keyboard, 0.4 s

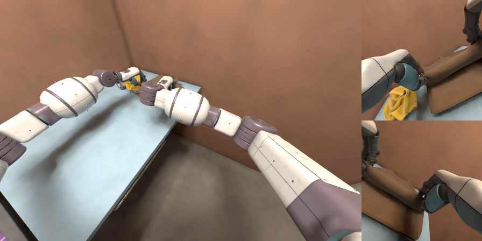R -66 453 634, 20 87 46, 35 -50 79, 2, tips 19 49 151, 33 70 154, 6 72 155. L -261 455 737, 25 87 43, -45 50 -74, 0, tips 29 -52 152, 30 -74 156, 6 -64 152. Base. Head 3 49. Camera 1405, 0 75 66, 100 0 0

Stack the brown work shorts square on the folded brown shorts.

R> a4 f6 s6 x2 L> a2 f6 s6
